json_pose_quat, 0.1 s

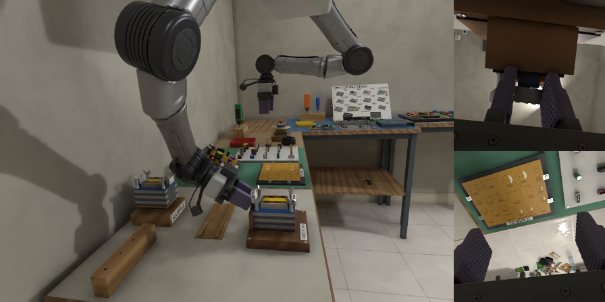R 143 -260 253, 0 0 -100, 1 -100 0, 94. L 107 243 91, -82 -13 -56, 11 -99 7, 29. Base. Camera -59 857 379, 32 -92 -25, -95 -31 -7
{"right": {"position": [0.143, -0.260, 0.253], "rotation": [0.001, -1.000, -0.003, -0.002], "gripper": 0.094}, "left": {"position": [0.107, 0.243, 0.091], "rotation": [0.057, 0.881, 0.032, -0.468], "gripper": 0.029}, "base": [0.000, 0.000, 0.000]}

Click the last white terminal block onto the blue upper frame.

{"right": {"position": [0.143, -0.260, 0.254]}, "left": {"position": [0.103, 0.243, 0.090], "rotation": [0.057, 0.882, 0.033, -0.467], "gripper": 0.000}}
